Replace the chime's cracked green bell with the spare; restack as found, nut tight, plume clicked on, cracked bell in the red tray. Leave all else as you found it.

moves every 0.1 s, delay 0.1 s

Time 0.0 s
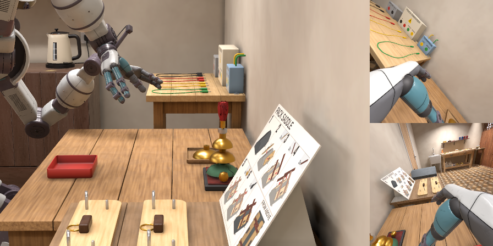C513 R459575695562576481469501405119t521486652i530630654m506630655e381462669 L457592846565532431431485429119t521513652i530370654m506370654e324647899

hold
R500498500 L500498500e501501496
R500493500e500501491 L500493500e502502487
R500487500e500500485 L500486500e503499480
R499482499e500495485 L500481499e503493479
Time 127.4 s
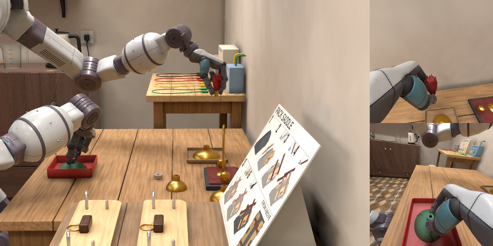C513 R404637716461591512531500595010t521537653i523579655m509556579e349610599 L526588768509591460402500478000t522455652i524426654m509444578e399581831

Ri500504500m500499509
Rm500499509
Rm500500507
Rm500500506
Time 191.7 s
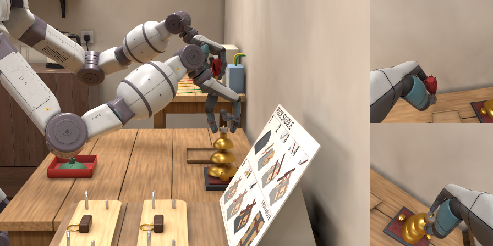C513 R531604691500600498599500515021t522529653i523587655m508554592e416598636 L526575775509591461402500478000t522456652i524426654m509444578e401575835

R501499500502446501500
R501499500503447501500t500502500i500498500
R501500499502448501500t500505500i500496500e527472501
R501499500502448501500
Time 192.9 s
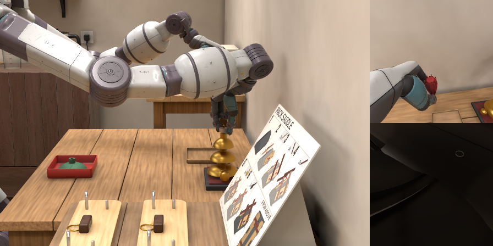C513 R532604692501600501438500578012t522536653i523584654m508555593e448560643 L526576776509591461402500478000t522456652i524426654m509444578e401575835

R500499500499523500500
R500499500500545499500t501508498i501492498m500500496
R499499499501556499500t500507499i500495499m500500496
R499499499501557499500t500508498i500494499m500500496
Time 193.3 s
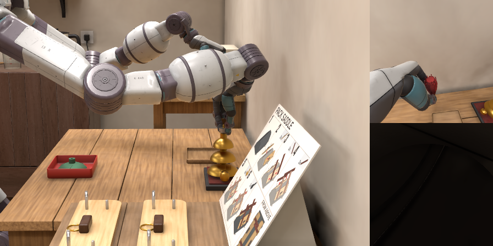C513 R532604692500600499466501594011t522537653i523582654m508554589e442568636 L526576776509591460402500478000t522456652i524426654m509444578e401575835

R499499500501555499500t501510497i501492498m500500496e460543480
R500499500501553499500t501512497i501489498m500500496
R500499500501552499500t501513496i502488497m500500496e467535497
R500499500501552498500m500500496
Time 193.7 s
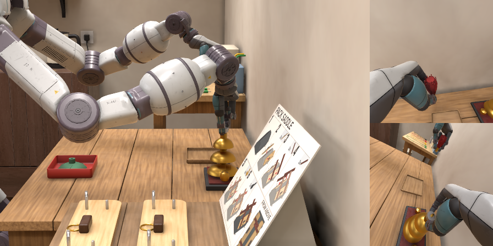C513 R532604691499600499544501590011t522537653i523582654m509554583e426585626 L526576776509591460402500478000t522456652i524426654m509444579e401575835

R500499500500553498500t501515496m500501497
R500498501499554499500
R500498501499555499500
R500498501499556499500
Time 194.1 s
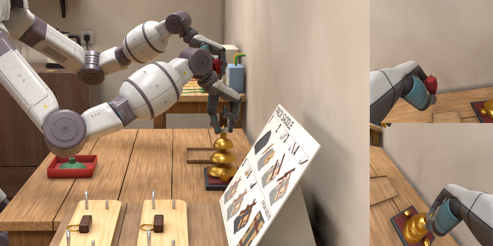C513 R531604691499600501597501524011t521537653i524581654m509555579e416598635 L526575776509591461402500478000t522456652i524426654m509444578e401575835

R501498501499557499500t501508499i500494499
R501498501498558500500t500501500i500501500
R501498501498546500500t501500500
R501499501497523500500t501501499i500502500
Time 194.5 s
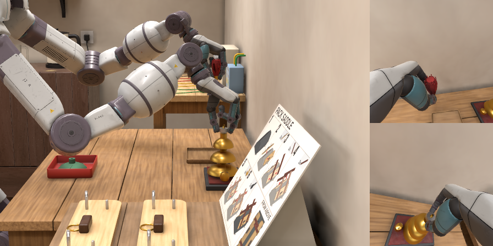C513 R531604691500600502589501453013t520534654i523581654m509555579e417601652 L526575776509591461402500478000t522456652i524426654m509444578e401575835

R501501500497494500500t501500499i500502500
R500501499498466501500i500502500
R499501498499448501500t501498500i500503500
R500500498500442500500t500498500e493494444
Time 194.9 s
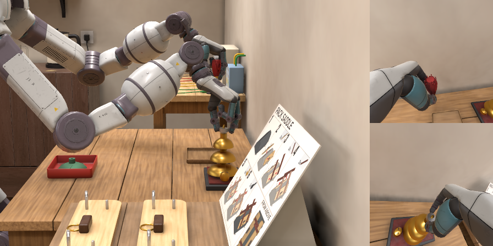C513 R532604692500600500589500455015t522533653i523583654m509555579e417601653 L526576776509591460402500478000t522456652i524426654m509444578e401575835

R501500499501442500500t500498500i500501500
R500500500502444501500t500497500m500499505
R500501501502445501500i499501500m500498509
R501500500502446500500m500498509
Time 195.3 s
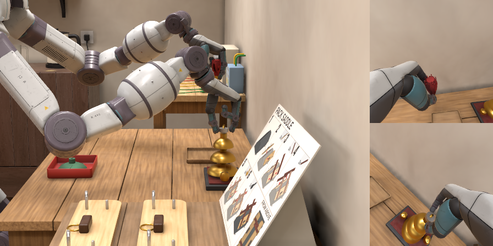C513 R531604691500600498594501534018t522531653i523585654m509555580e417596632 L526575776509591461402500478000t522456652i524426654m509444578e401575835

R501500499502447500500t499503500i499500500m500500509
R501500500501447501500t500505500i500497500m500501506e529471501
R501500501501446501500
R501500502501445502500t500504500i500497500
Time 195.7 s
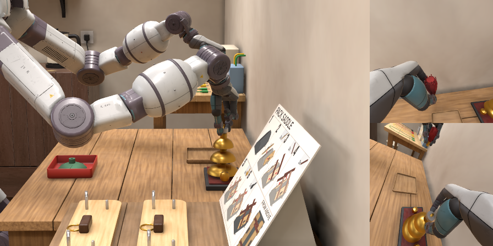C513 R532604691501600498544501590017t521532653i523585654m509554591e426585625 L526575776509591461402500478000t522456652i524426654m509444578e401575835

R501499501501443502500t500503500i500497500
R500498501500442501500t500503500i501497500
R500498501500445501500t500503500i500501500
R500498500500465501500t500502499i500497499
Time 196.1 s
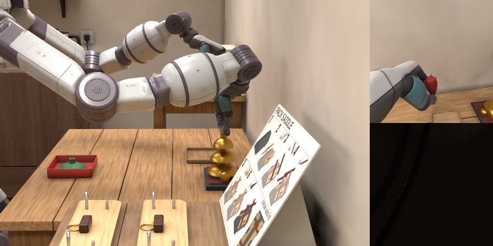C513 R532605692501600500465501594012t522536653i523583655m509554593e442568636 L526575776509592461402500478000t522456652i524426654m509444578e401575835

R500498500500486501500t500507498i501491498m500500497
Rt501512497i502486497m500499496
R499499499499503501500t501512497
R500499499499523500500t501512497i502487497m500500496
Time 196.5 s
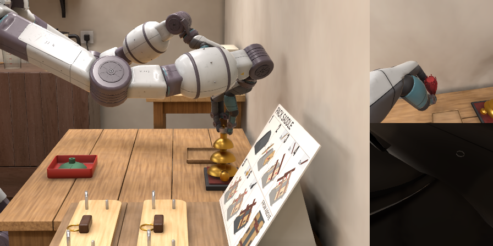C513 R532604692501600501438500578011t521537653i523582654m509554591e448560643 L526576776509591461402500478000t522456652i524426654m509444578e401575835

R500500499500545500500i502487497m500500496
R499499498501556500500t502512497m500500496
R499499498501557499500m500500496
R499499499501555499500
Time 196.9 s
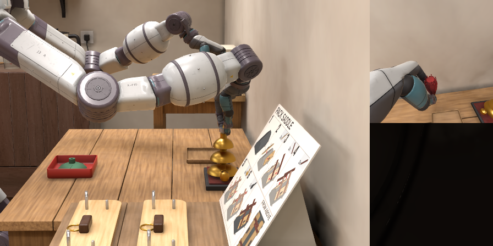C513 R532604692499600499496501600010t520537653i523581655m509554585e434577629 L526575776509591460402500478000t522456652i524426654m509444578e401575835

R499499500501554499500t503512497m500500496
R499499500501553499500e466533492
R499499500501552498500t503513497m500501497
R499499501500553498500
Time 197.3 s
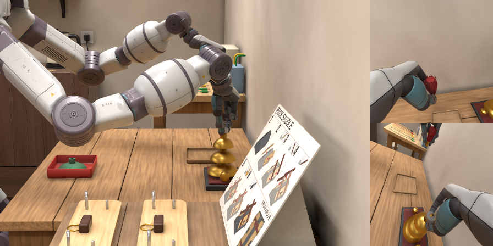C513 R532604691499600499560501580010t520537653i523581654m509554581e423587625 L526575776509591460402500478000t522456652i524426654m509444578e401575835

R499498501500554499500
R500498501500555499500t503513497m500501498
R500499501499557499500
R500498502498558499500t502507499i501495499m500500499
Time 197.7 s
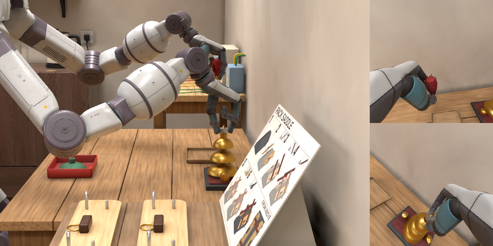C513 R531605691499600501600501504011t520536653i523580654m509555579e416599638 L526575776509591461402500478000t522456652i524426654m509444579e401575835

R501498502498558499500t500501500i500501500m500499501
R501498502498545499500t500500499
R501499501498523500500t501501499i500502500
Rt501500499i500502500
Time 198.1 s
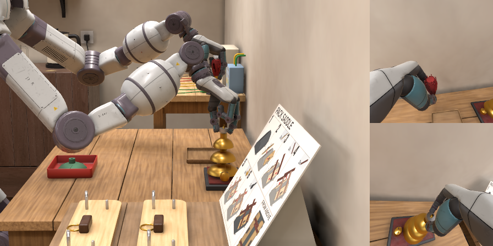C513 R531604692501600501579500438013t520534653i523581654m509555579e419599656 L526575776509591461402500478000t522456652i524426654m509444578e401575835

R500500499i500502500
Rt500497500i499505500
Rt500497500i499503500
Rt500497500
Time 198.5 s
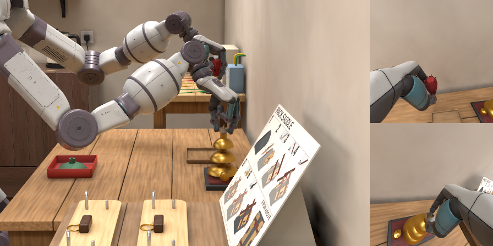C513 R531604691500600500578500437017t520532653i523585654m509555579e419599656 L526575776509591461402500478000t522456652i524426654m509444578e401575835

R500500500500488500500t501497500m500500505
R500500499500466500500i500501500m500500507
R500500498500449500500t501499500m500500507e489500448
R500500498501443500500m500500508
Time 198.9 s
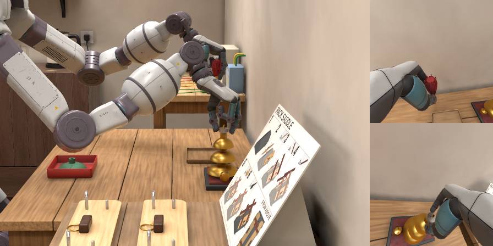C513 R532604692500600499589500455020t521529653i523586654m509554584e418600650 L526576776509591460402500478000t522456652i524426654m509444578e401575835

R500500499501443500500m500500503
R500500500502444500500m500500503
R501499501502445500500m500500503
R501499500502446500500
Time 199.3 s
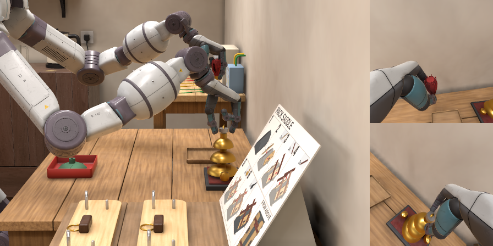C513 R531605691500600498594501535021t521529653i523587654m509554590e417595630 L526575776509591461402500478000t522456652i524426654m509444578e401575835

R501500500502447501500t500501500i500499500
R501500500502448501500t500504500i500496500
R501499500502447501500e532470512
R501499500501446501500i500496500
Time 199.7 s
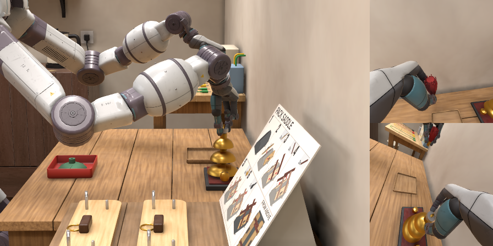C513 R532605691501600498543501590019t521530653i523586654m509554592e426583624 L526575776509591461402500478000t522456652i524426654m509444578e401575835

R501499501501445502500t500503500i500501500
R501499502500444502500
R500499501500446501500t500503500
R500498501500464501500t500503500
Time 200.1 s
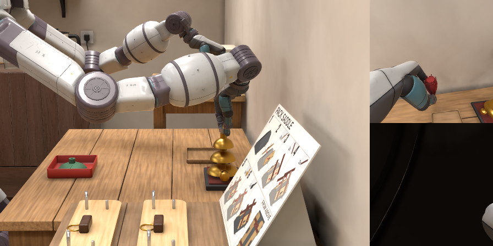C513 R532605692501600500457500590015t522534653i523585655m509554593e445563639 L526575776509592461402500478000t522456652i524426654m509444578e401575835

R500498500499485501500
Rt500503500
R500499499500502500500t500499500
R500500500500521500500t500503499i500495499m500500499
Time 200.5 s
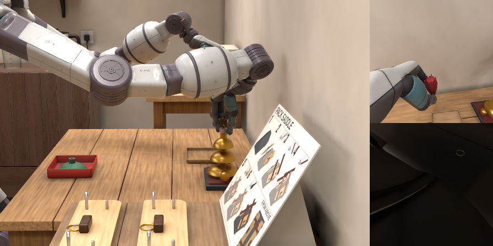C513 R532604692500600500438500578012t521537653i523585655m509554593e448560642 L526575776509591461402500478000t522456652i524426654m509444578e401575835

R500501500499543500500t501508498i501490498m500500496
R499501499500554500500t501513497i502486497
R498500499501555499500m500500496
R498500500502555499500t503513497m500500496e458543475
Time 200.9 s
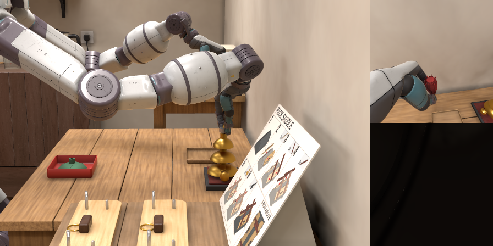C513 R532604692500600498493501600010t520538652i523582654m509554589e435575629 L526576776509591460402500478000t522456652i524426654m509444578e401575835

R498500500502555499500m500500496e459546493
R498499500501554499500m500500496
R499499501500553499500m500500496e469534507
R499499501500553498500
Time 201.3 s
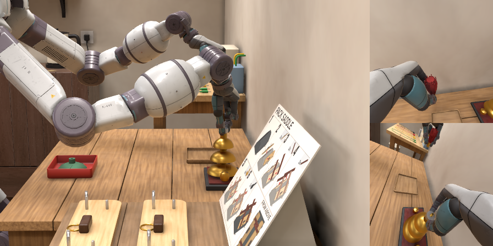C513 R532604691499600499566501575009t520538653i523581654m509554584e420591628 L526576776509591460402500478000t522456652i524426654m509444578e401575835

R499499502500554498500t504513497m500500496
R499499502500556499500
R500499502499557499500
R501499503499557499500t502507498i501495499
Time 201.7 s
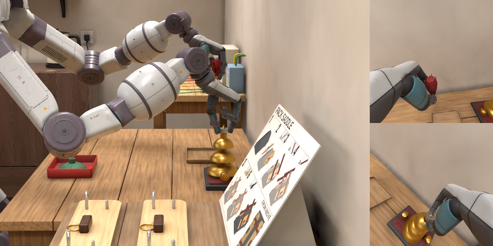C513 R531605691499600501600501506010t521537653i523581654m509554580e415600641 L526575776509591461402500478000t522456652i524426654m509444578e401575835

R501499503498558499500t500501500i500501500m500500501
R501499502498548499500t500501500m500500502
R501499502498526499500t501501500i500502500
R501500501498497500500t502501499i500502500
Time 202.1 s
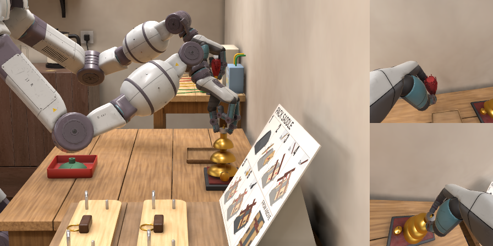C513 R531605691500600502582501442013t519535653i523581654m509554581e417601657 L526575776509591461402500478000t522456652i524426654m509444578e401575835

R501501499498469500500t502501499e494502467
R500501498499450500500t501498499i499504500
R500500497500443500500i499502500
R500499499501443500500t500498500
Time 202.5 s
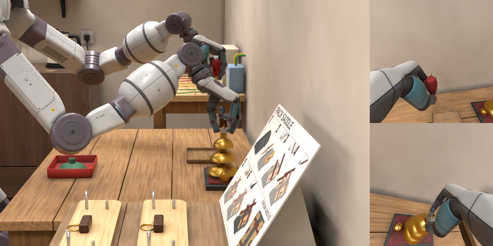C513 R531605692500600499596500472015t521533653i523584654m509554582e416601648 L526575776509591460402500478000t522456652i524426654m509444578e401575835

R501500500502444500500t500497500m500500503
R501500500502445500500i500501500m500500507
R501500499502446501500m500500508
R501499500502446501500t501501501i500500501m499500508
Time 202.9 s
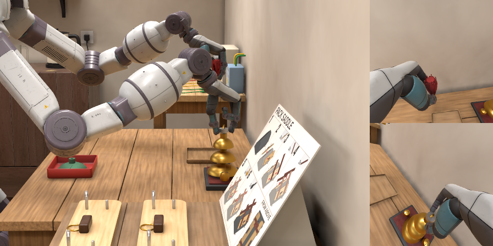C513 R532605691501600498581501559019t521530653i523586654m509554586e420592627 L526575776509591461402500478000t522456652i524426654m509444578e401575835

R500499500502446501500t501504501i500497501
R501499500502446501500e534468510
R501499501501444501500t500505500i500494500
R500499502501442501500t500505500i500498500
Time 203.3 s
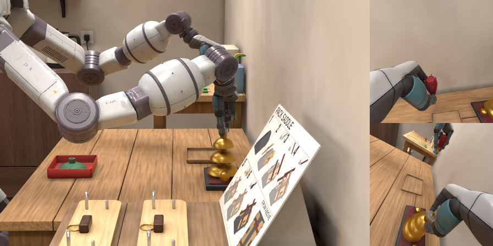C513 R532605691501600499516501599015t522534654i523584655m508554592e433578630 L526575776509592461402500478000t522456652i524426654m509444578e401575835

R500499501500442501500t500505500
R500499501500446502500t500501500i500500499
R500498501500465502500t500504499i501490498
Rt500509497i502485497m500500496
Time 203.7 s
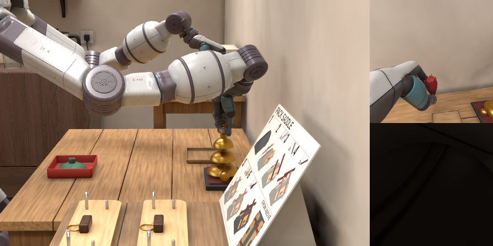C513 R532605692501600501442500581012t522537654i523584655m508554593e447561642 L526575776509591461402500478000t522456652i524426654m509444578e401575835

R499499499499498500500t501513496i503483496
R500499499499504500500t501509497i502489497m501500496
R500500499499523500500t501510497i502488497m501500496
R500500499500544500500t501511497i502487497m500500496
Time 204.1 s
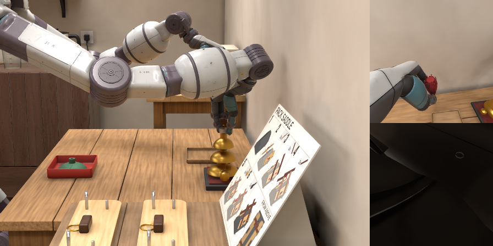C513 R532605692500600500442500582010t522537653i524580655m509554588e445564640 L526575776509591461402500478000t522456652i524426654m509444578e401575835

R499499498501555499500t501514496i502486496m500500496
R499499498501558499500m500500496
R499499498501556499500m500500496
R500499499501554499500m500500496
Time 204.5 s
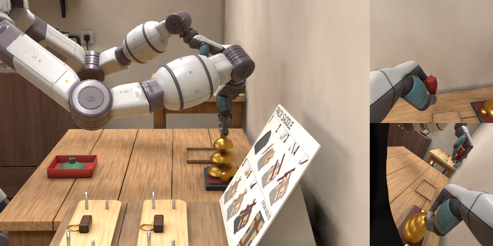C513 R532605692500600499506501600009t521537653i524580655m509554584e434578630 L526575776509591460402500478000t522456652i524426654m509444579e401575835

R499499499501553499500
R499498500501552499500m500501498e471529502
R499498500500553498500
R499498500499554499500 Lt504480493i503519493
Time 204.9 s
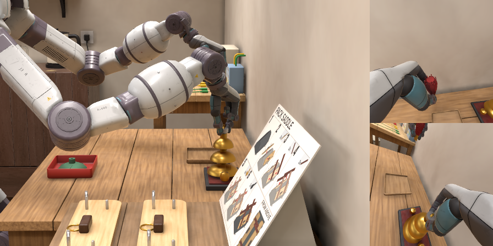C513 R532605691499600500580501560010t521537653i524580655m509555580e418593627 L526575776509591460402500478000t522456652i524426654m509444578e401575835

R500498501499555499500
R500498501499557499500
R500498501499558499500t501507498i500494498
R500498501498558499500t500501500i500501500
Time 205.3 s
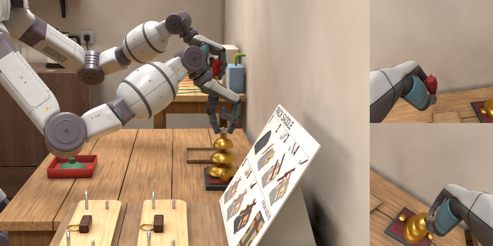C513 R531605691499600501599501483010t521536653i524579655m509555579e416600644 L526575776509591461402500478000t522456652i524426654m509444578e401575835

R500497501498545499500t500501500
R500497501498523499500t500501500i500502501
R500499500498507500500t501501499i500501500
Rt502500500i500502500
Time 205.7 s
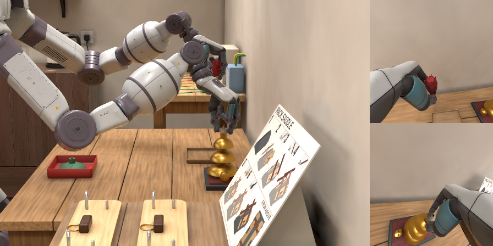C513 R531605691501600501578500437014t520534653i524581655m509555579e419599657 L526576776509591460402500478000t522456652i524426654m509444578e401575835

Rt502496500i500505500m500500501
Rt502495500i499505500m500499506
Rm500498509
Rt500498500m500499509
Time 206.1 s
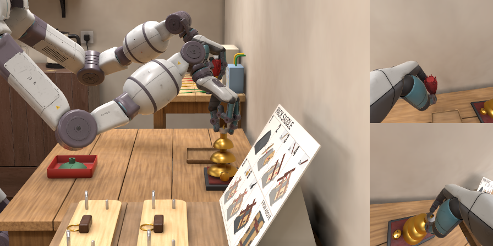C513 R531604691500600500577500437020t522530653i523586655m509555583e419599657 L526575776509591461402500478000t522456652i524426654m509444578e401575835

R500500499500488500500m500500507
R500501499500465500500m500501504
R500501499500449500500m500500503e489501448
R500500498501443500500m500500502
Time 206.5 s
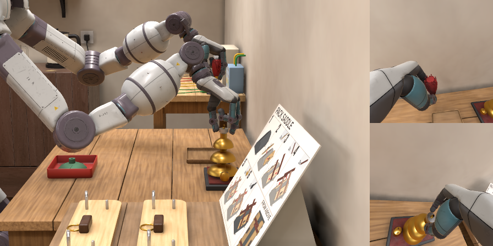C513 R532605692500600499589500455021t522529653i523587655m509554591e417600651 L526576776509591460402500478000t522456652i524426654m509444578e401575835

R501499499501443500500
R500500500502444500500
R500499500502445501500
R501499499502446501500
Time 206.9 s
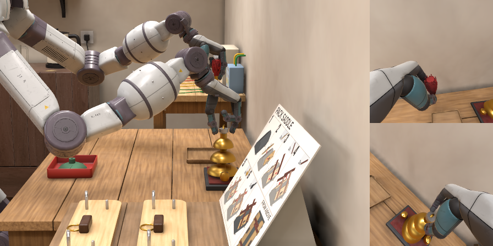C513 R531605691500600498594501535021t522529653i523587655m509554593e417595630 L526575776509591461402500478000t522456652i524426654m509444578e401575835

R501499499502447501500t500503500i500497500
R501500500502448501500t500505500i500495500e527473502
R501499500502447501500t500505500i500495500
R501500501501445501500t500505500i501495500
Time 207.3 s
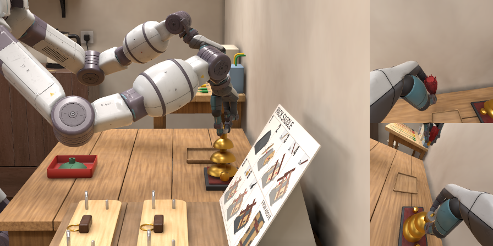C513 R532605691501600498543501590018t522531653i523584655m509554593e426584624 L526575776509591461402500478000t522456652i524426654m509444578e401575835

R501499501501443501500t500504500i500499500
R500499501500443502500t500504500
R500498500500447501500t500504500
R500497500500466501500t500504500
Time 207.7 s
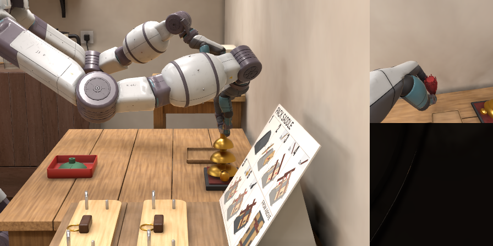C513 R532605692501600500464500593012t522536653i523583655m509554593e442568635 L526576776509592461402500478000t522456652i524426654m509444578e401575835

R500498500499486501500t500502499i501495499
Rt500507498i502490498m500500497
R500499500499504500500t500512496i502485496m500499496
R500500500500524500500t500514496i502484496
